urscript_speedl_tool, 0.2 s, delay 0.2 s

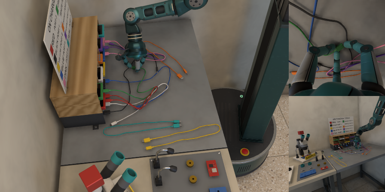R -101 1042 998, -6 100 3, -17 -4 98, 24, tips 0 -14 152, 27 15 152, -14 8 152. Base. Camera 1058, -5 78 62, 100 6 0

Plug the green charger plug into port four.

speedl(in_tool([0.000, 0.000, 0.000, 0.00, 0.00, 0.00]), a=5)
rq_move(243)
set_thumb([0.000, 0.026, -0.003])
set_index([-0.007, -0.002, 0.001])
set_middle([0.000, 0.000, 0.000])
set_base([0.000, 0.000, 0.00])
